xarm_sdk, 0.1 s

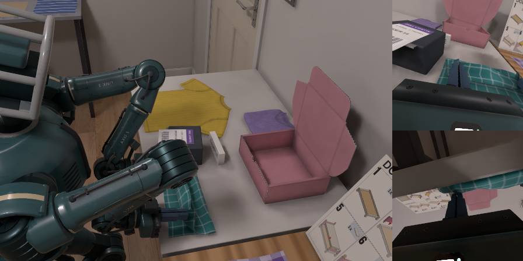R 390 -78 39, 98 1 -21, -1 100 0, 2. L 398 91 38, 98 -2 -22, -1 -100 2, 2. Base. Camera 249 -710 830, 20 76 -61, 97 -23 3
right.set_servo_cartesian([390.3, -78.0, 38.9, -179.7, 77.7, -179.3])
right.set_gripper_position(12)
left.set_servo_cartesian([398.3, 90.8, 38.2, 175.4, -77.3, 3.7])
left.set_gripper_position(13)
base.move(0.0, 0.0, 0.0)

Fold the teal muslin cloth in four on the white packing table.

right.set_servo_cartesian([385.0, -80.6, 34.9, -177.9, 77.3, -178.0])
right.set_gripper_position(0)
left.set_servo_cartesian([393.5, 93.4, 33.6, 177.6, -76.9, 2.4])
left.set_gripper_position(0)
